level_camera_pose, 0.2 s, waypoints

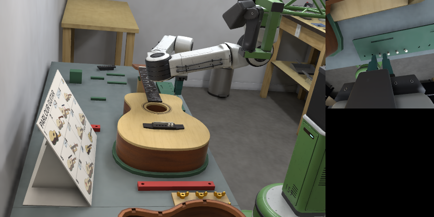R 155 689 1737, 0 100 0, -16 0 99, 18. Base. Camera 1624, 5 41 91, 99 -12 0
R539672684500600500484500599018 B500500500

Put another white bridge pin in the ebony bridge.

R539676684
